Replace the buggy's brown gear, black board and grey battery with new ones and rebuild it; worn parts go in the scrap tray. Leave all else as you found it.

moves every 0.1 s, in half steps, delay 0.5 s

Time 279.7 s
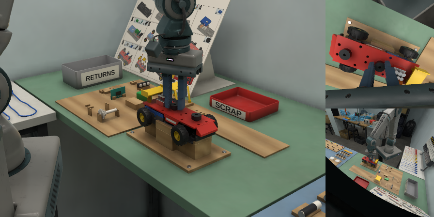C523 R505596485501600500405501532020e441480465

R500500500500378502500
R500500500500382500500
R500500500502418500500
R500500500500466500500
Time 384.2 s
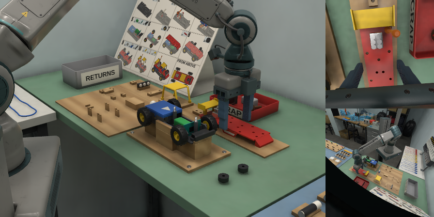C523 R541614500500600500578500563070e463515506

R500500500500500500490
R500498500500500500490
R500496500
R500480500
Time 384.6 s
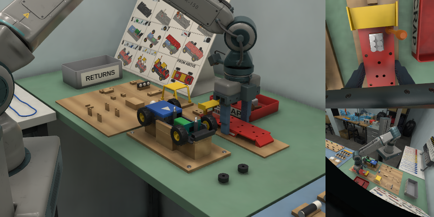C523 R541617500500600500578500563057e464516507

R496462501
R480438500e467466498
R457424498
R427422492
R406430480
R398442461
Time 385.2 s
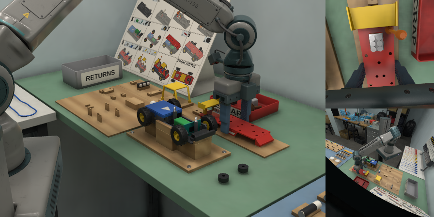C523 R541616500500600500578500563057e464516506

R400454447
R416468435
R434482434
R460502453
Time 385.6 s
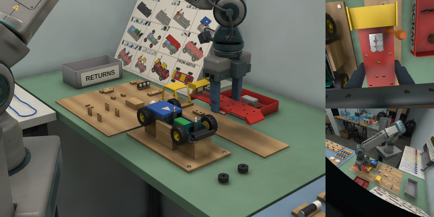C523 R535603500501600500578499563057e453505505

R481518475
R496516491
hold
R500500500
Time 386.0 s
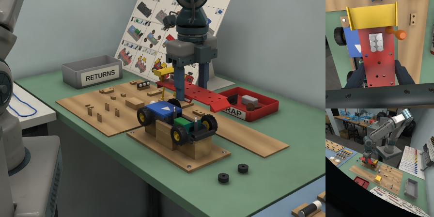C523 R512591489501600501578499563057e435489494

hold
hold
hold
R500512500
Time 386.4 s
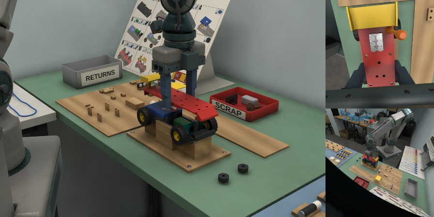C523 R507593483500600500578500563057e433487490

R500524500
R500532498
R500528498
R498518500
R500508500
